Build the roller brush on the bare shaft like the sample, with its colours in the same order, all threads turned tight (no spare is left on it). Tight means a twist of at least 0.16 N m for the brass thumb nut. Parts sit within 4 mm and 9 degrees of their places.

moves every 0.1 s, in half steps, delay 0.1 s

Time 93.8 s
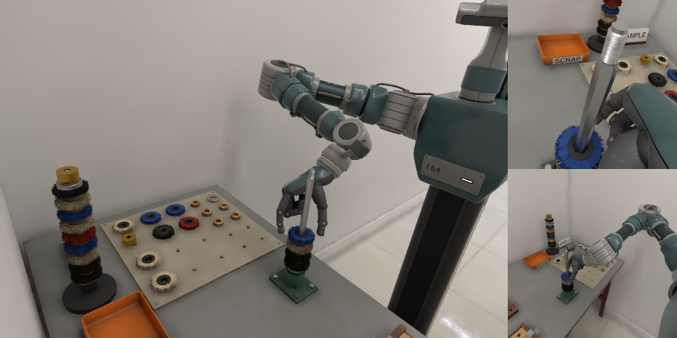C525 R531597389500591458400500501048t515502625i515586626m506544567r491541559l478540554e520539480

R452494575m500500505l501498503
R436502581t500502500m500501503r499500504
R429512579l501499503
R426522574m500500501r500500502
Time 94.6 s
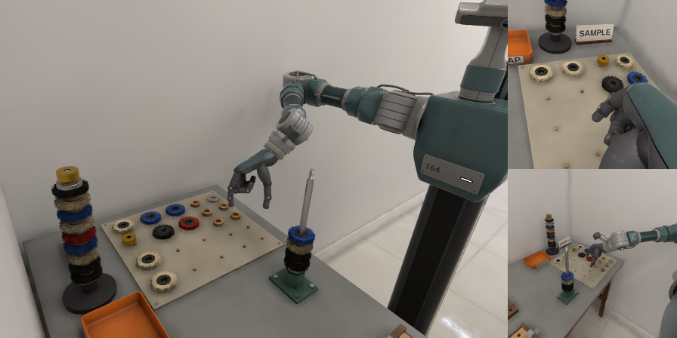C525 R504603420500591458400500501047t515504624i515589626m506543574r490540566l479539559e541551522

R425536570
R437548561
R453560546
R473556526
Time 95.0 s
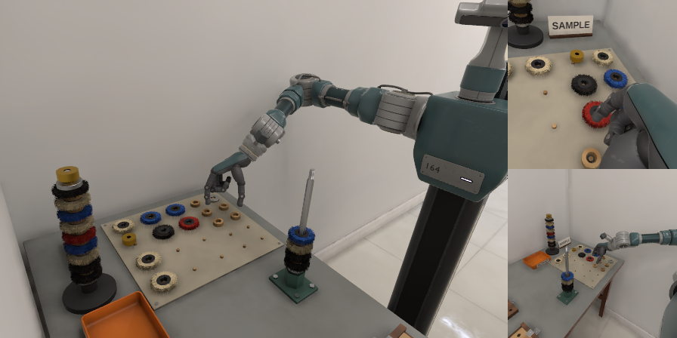C525 R487614436500591458400501501047t515504624i515589626m506543574r490540566l479539559e549553529

R491544510
R501522502
hold
hold
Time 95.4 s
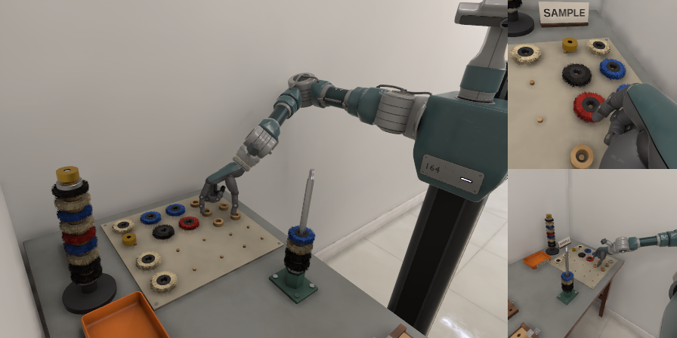C525 R484622438500591458400500501047t515504625i515589626m506543574r490540566l479539559e548554528

hold
R502512499t500502500i500499500e500512500
R502524499t500508500i500493500
R502530499t500511500i500489500
R504528499t500511500i500489500
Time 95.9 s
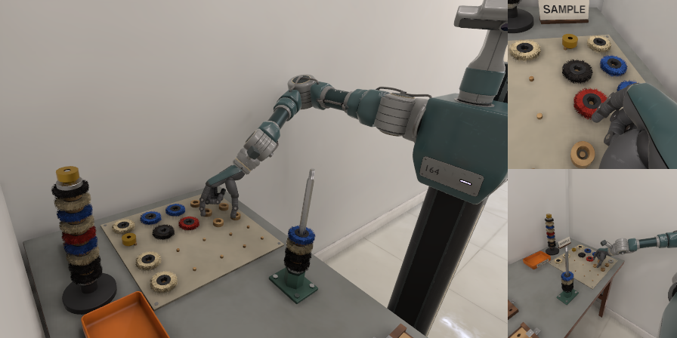C525 R484625438500591458400500501043t515507625i515586626m506543574r490540566l479539559e548555528

R504522499t500499500i501500500
R502514500t500504499i501495499m500500499r500500499
Rt500499500i500496500m500500501r499500500
Rt500504500
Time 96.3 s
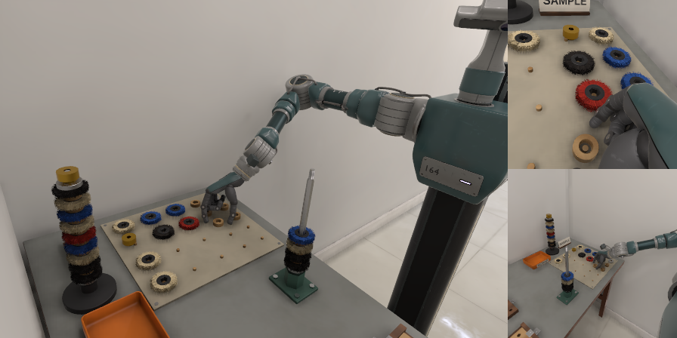C525 R484629438500591458400500501032t515514624i515578625m506543574r490540566l479539559e546555526

Rt499504500m500500501
Rt500501500
R504502499t500505500i500493499m500500499r501500499
Rt501509499i501489498m500500497r501500497l500500497
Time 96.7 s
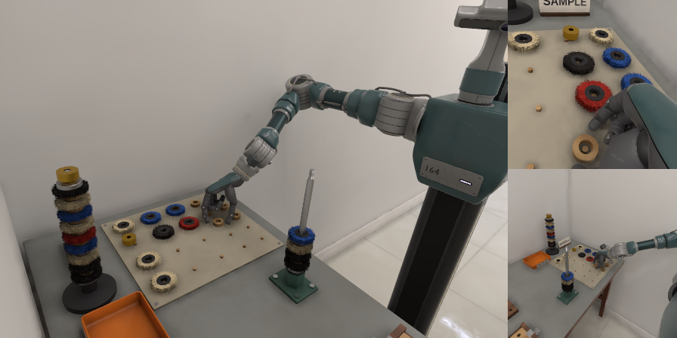C525 R484629438499591458400500501027t515517624i515575626m506543575r490540566l479539559e546555526

Rl501500497
R502500500500498500500t500507499i501494499m500500497r500500497
Rt499503500i500498500m500500497r500500497l501501498
Rt499502500m500500497l500500498
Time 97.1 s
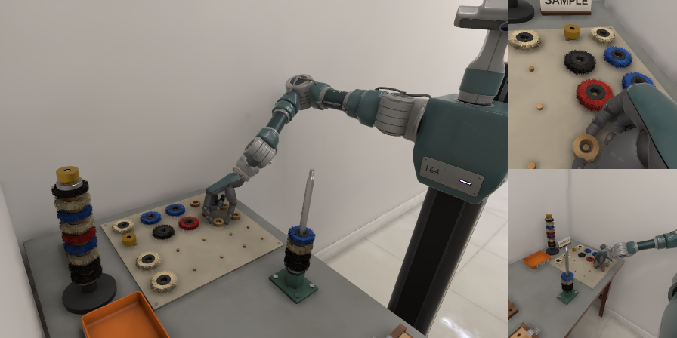C525 R484630438500591458400500500016t516524624i516566624m507543571r490540563l479539557e546555526

Rm500500497r500501498l500501498
hold
Rt499503500
hold
R502498500i500497500m500500501l500500501
R502488500500502500500
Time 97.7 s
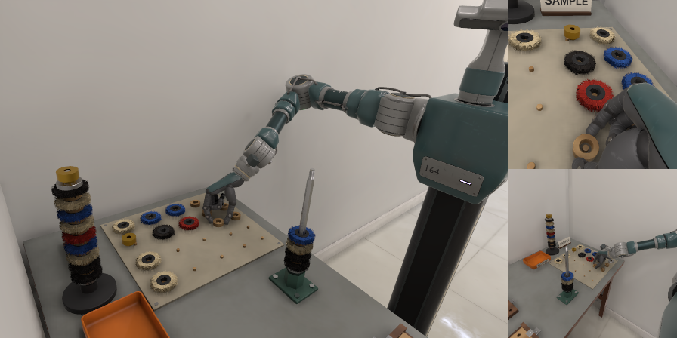C525 R484630438500591458400500500016t516524624i516566625m507543567r491541560l479541554e546555526

R502470499t499503499i500496499
R505444495t500504499
R508420492
R519408482
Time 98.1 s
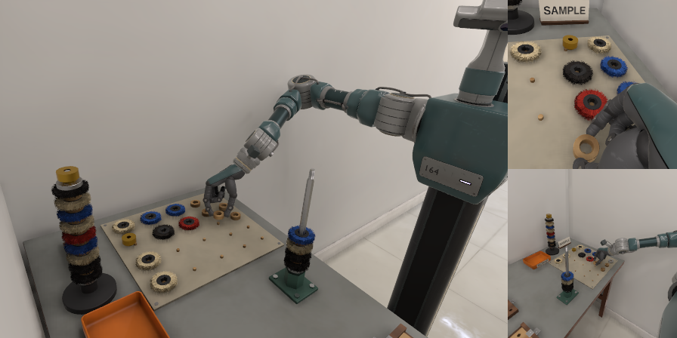C525 R484623438500591458400500501015t515524624i516566625m507543568r491541560l479541555e548555528

R531404468
R540410456
R548416448
R551418445
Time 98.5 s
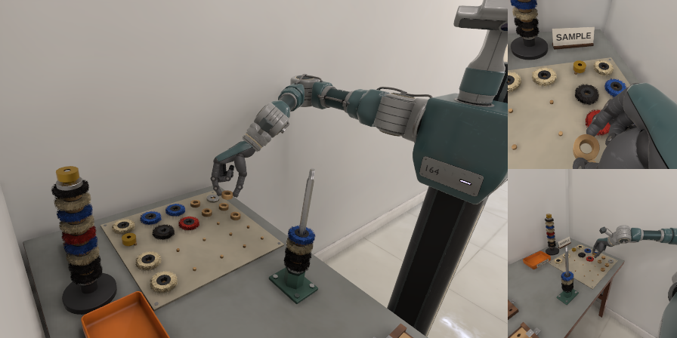C525 R491601431500591458400500501015t515524624i515566625m507543568r491541560l479541555e549554529

R553420445
R553420445t500505499i500495499m500501499
R553420445t501505499l500500499
R553420445r499501499e462464453
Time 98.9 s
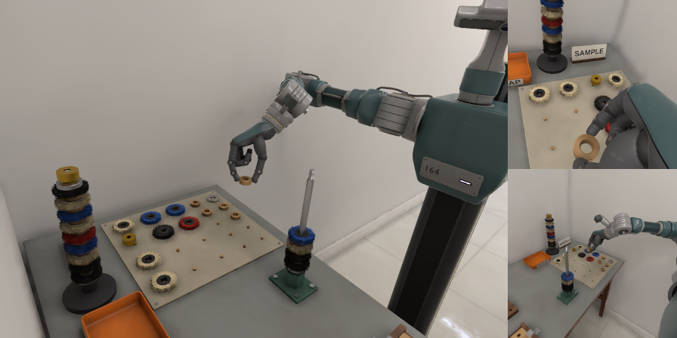C525 R503584419500591458400500501015t515524624i515566625m507544568r491541560l479541555e542551522

R553420445500500500500m500500499
R553420445t500505499
R553424443
R559432438
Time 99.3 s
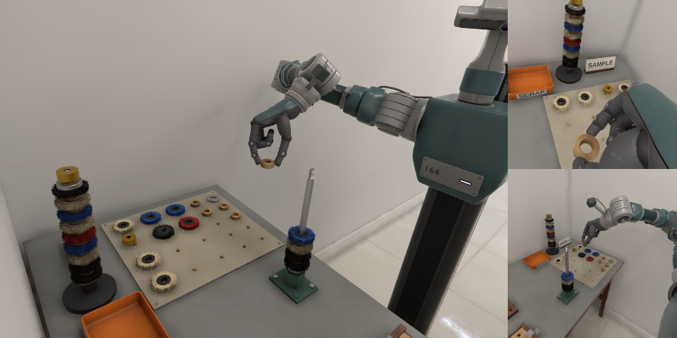C525 R514566407499591458400500501015t516525624i515566625m507544567r490542559l478541554e533542510

R564446434t500504499e474440423
R567466430t500503500i501496500m500500501
R566484434t500504499
R552498449t500505499i501495499
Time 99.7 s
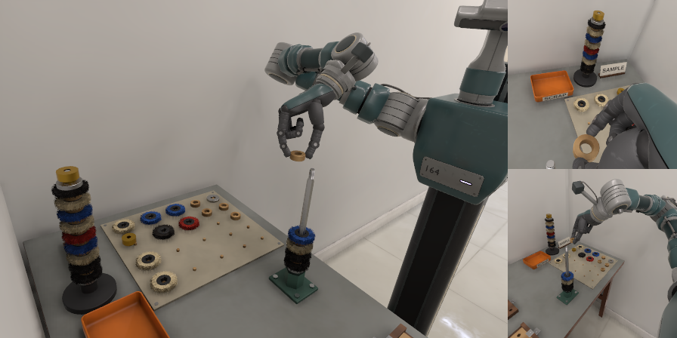C525 R527556393499591458400500501016t516524624i515566625m507544567r490542559l478541554e526529492

R535504468t500506499i501494498
R518502484t499505500i500494499
Rt499504499i500496499
Rt500504499r500500501
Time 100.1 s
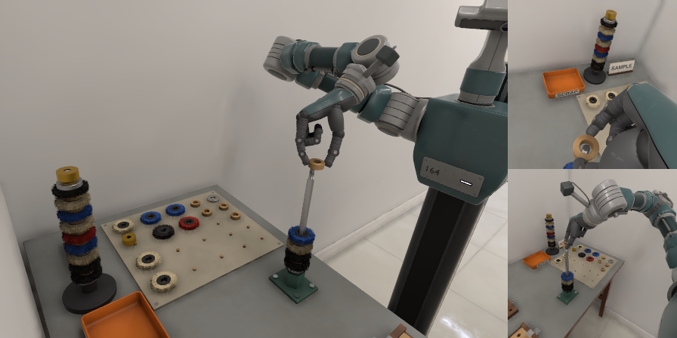C525 R533557386499591458400500501015t515524625i515565625m507544567r490542559l478541554e524525481

Rl501500501
hold
R496500499
R492500500
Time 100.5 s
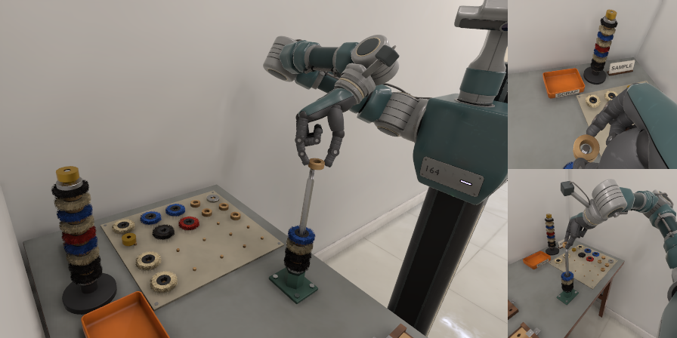C525 R533557386500591458400500501015t515524624i515565625m507544567r490542560l479541555e524525481

R494502500
R500506500
R504516501
R504522499
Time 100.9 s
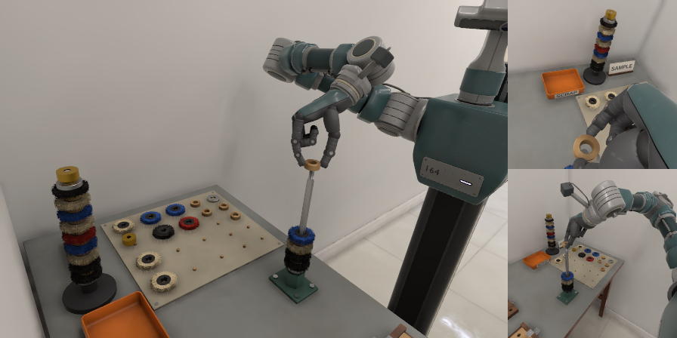C525 R531558387500591458400500501015t515524624i515565625m507544567r490542561l479541555e524526482

R502526499
R504526501
R504526501
R504528501
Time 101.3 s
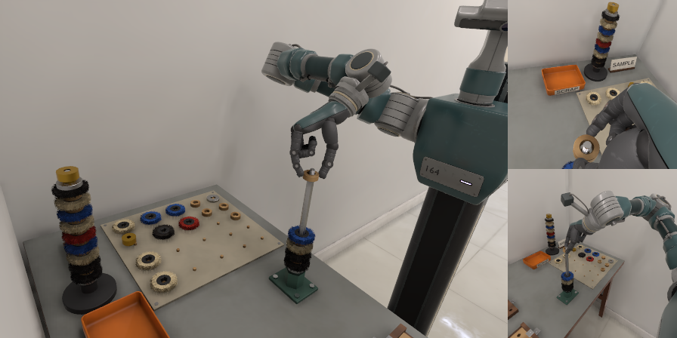C525 R532564387500591458400500501015t515524624i515565625m507544567r490542561l479541555e523528482

R502540499e497514503
R502556499e495518503
R504568501
R504576501
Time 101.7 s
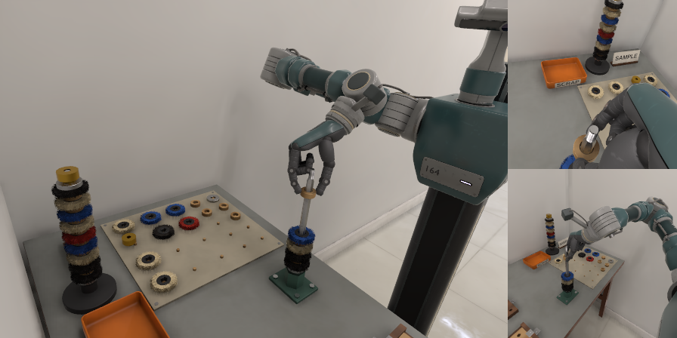C525 R532572386500591458400500501016t515524624i515565625m507544567r490542561l479541555e523531481

R504580501
R504574499
R504558499
R504542501
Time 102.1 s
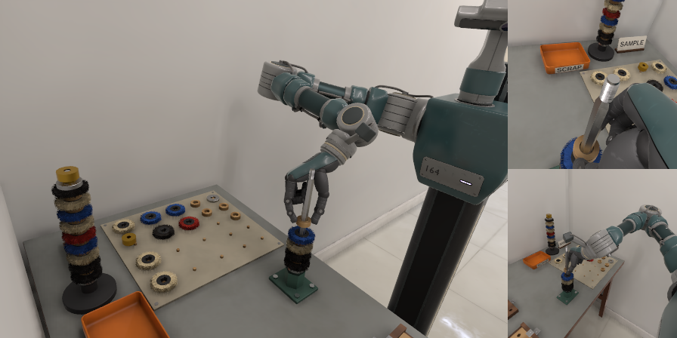C525 R532591386500591458400500501016t515524624i515565625m507544567r490542561l479541555e520539480

R504522501
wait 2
R502498499t500502500i500498500
Rt500499500i500499500
Ri500501500
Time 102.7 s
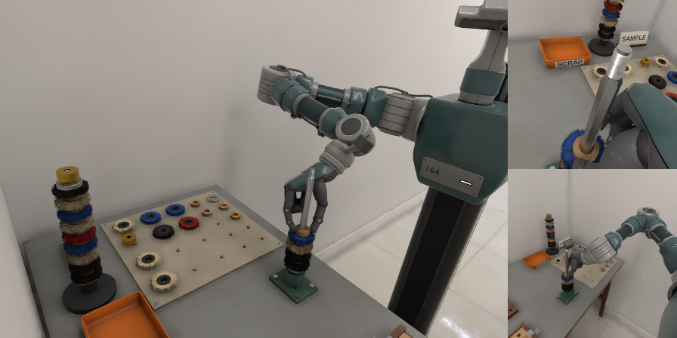C525 R532595386500591458400500501016t515524624i515566625m507544567r490542561l479541555e520542479

R501498502t500498500i500502500
R502494517t500498500i500502500
R498490534t500497500i500503500
R481490553t500492500i500510500m500500502r500500502l500500502
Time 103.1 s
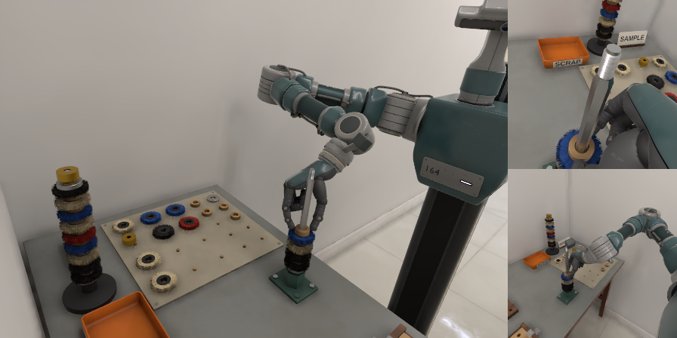C525 R531594389500591458400500501019t515522624i515568625m507544567r490542561l479541555e520542481

R461492566t500487500i500515500m500499504
R441500570t500484500i500518500m500499505r500500502
R428508564t500485500i500516500m499500504r500500502l500500502
R421516559t500491500r500500502
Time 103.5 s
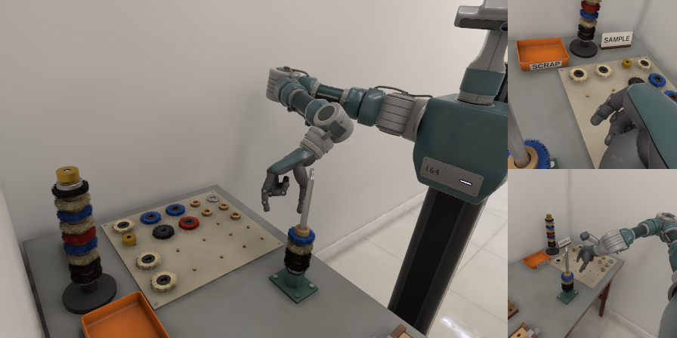C525 R523593401500591458400500501039t515509624i515583625m507543571r490542563l479541557e527546501

R417522551i500505500m500500502
R416528547m500500501r500499501l500499501
R416530547r500499501
R416530547
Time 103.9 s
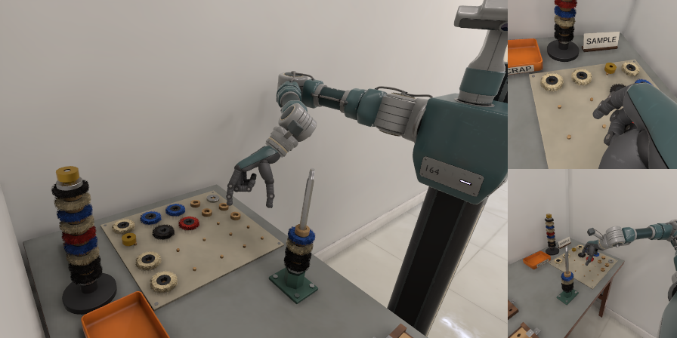C525 R502599414500591458400501501053t515500624i515593625m506543574r490541565l478540559e536551516

R416528547r500499501l501499501
R416528547
R418528547
R418530547
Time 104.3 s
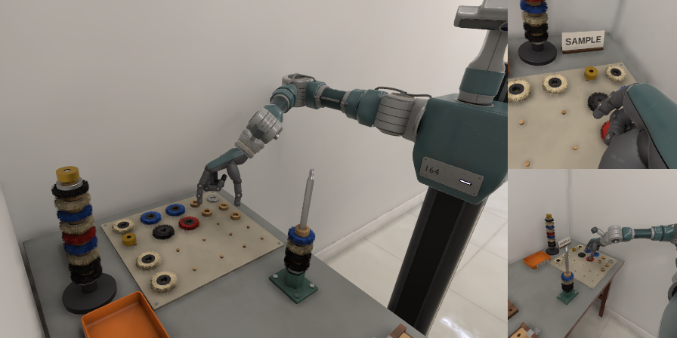C525 R483606425500591458400501501053t515500624i515594625m506543574r490540566l479539560e541553521

R421534544
R435546535
R454556526
R476550515
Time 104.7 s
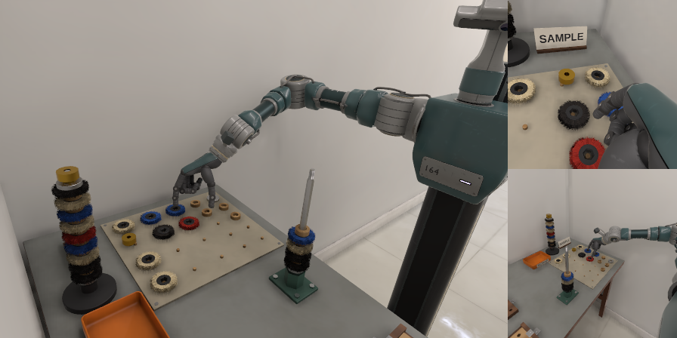C525 R467615433500591458400501501053t515500624i515594625m506543574r490540566l479539560e540554520

R493538504
R502520500
hold
hold
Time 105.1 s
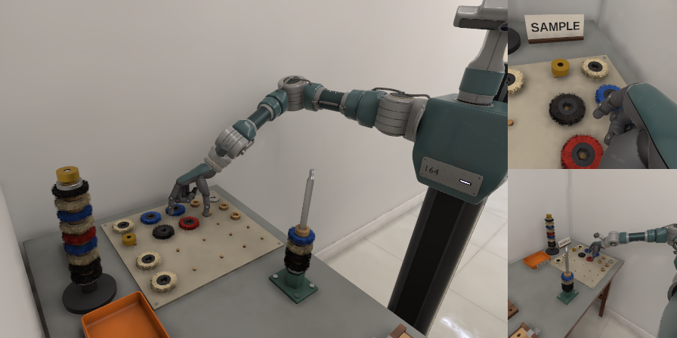C525 R465622435500591458400500501053t515500624i515594625m506543574r490540566l479539560e538555519

R504510499t500503500i500497500
R504522499t500505500i500495500
R502528500t500505500i500495500
R502528500t500505500i500496500
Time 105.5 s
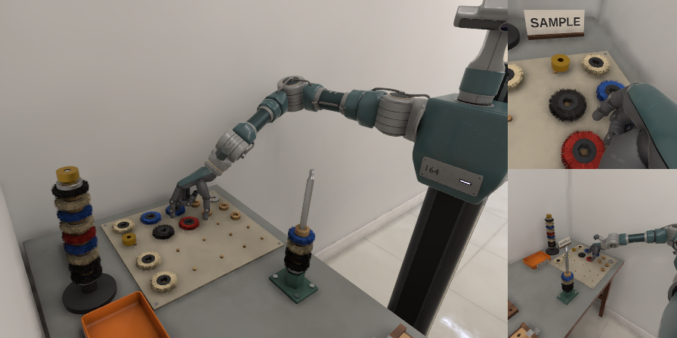C525 R465625435500591458400500501048t515504624i515590625m506543574r490540566l479539560e538555518

R504520499t500504500i500496500l500500499
R502510499t500501500i500498500l500501500
R502504500t500503500i500497500
Rt499500500i500501500
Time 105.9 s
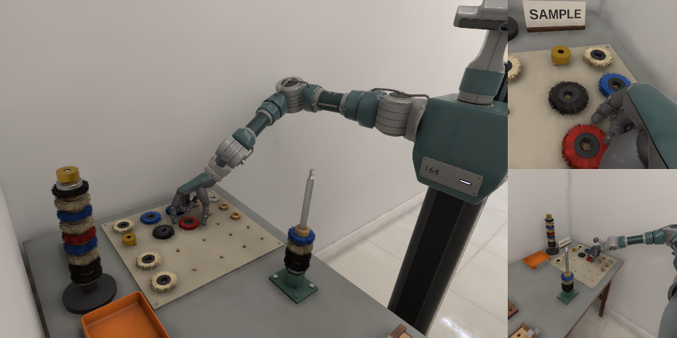C525 R465629435500591458400500501042t515507624i515585625m506543574r490540566l479539560e537556517

hold
Rt500499500
Rt500502500i500497500
R502500500502498500500t500504500i500495500
hold
R504500499t499504500i499495500
Rt499504500i499495500
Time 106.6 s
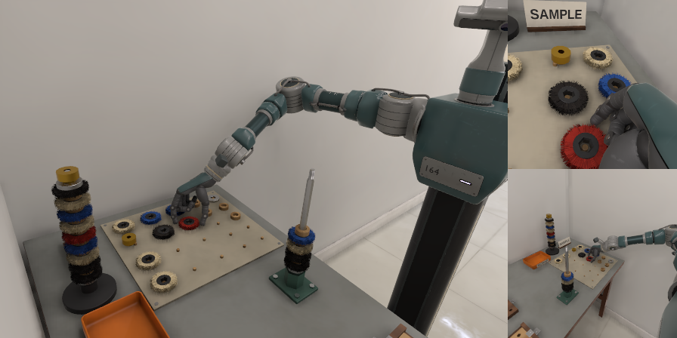C525 R464629435500591458400500500039t516509624i515583625m506543574r490540566l479540560e537556517

Ri500495500
Rt500501500i500498500
Rt500505500i501495500m500500499r500500499l500500499
R502498500t500508499i501492499m500500497r500500497l500500497
R502488499l501500497
R502472499t500509499i500491499m500500497r500500497
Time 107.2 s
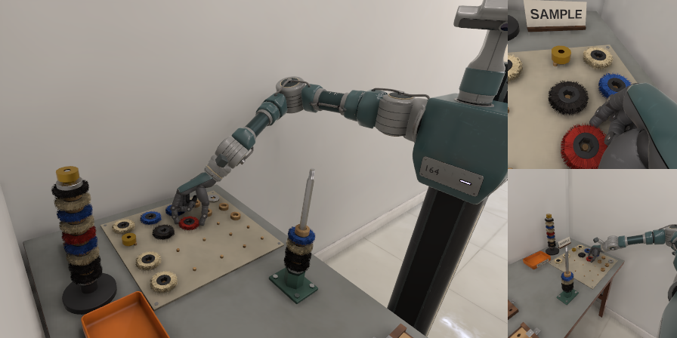C525 R465629435500591458400500500034t515512624i515579625m506544572r490540564l478540558e537556517

R507446498m500500497r500500497l501501498
R512424495500502500500m500500497l500500498
R523410483m500500497r500500497l500500498
R538408472m500500497l500500498
